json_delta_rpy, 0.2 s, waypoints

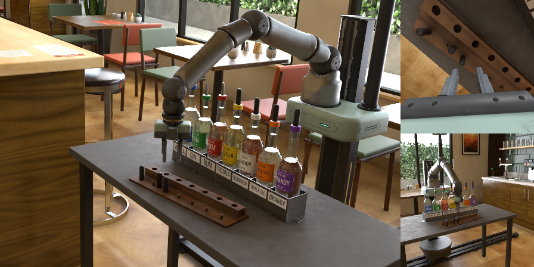R 703 -34 126, -1 0 -100, -79 61 1, 34. Base. Camera 1641 1233 749, -60 -73 -32, -78 62 6

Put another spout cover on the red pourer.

{"arm": {"position": {"x": 11.2, "y": -5.7, "z": -14.0}, "rotation": {"roll": -0.1, "pitch": -0.4, "yaw": 0.0}}, "base": {"forward": 0.0, "left": -0.1, "turn_left": 0.0}}
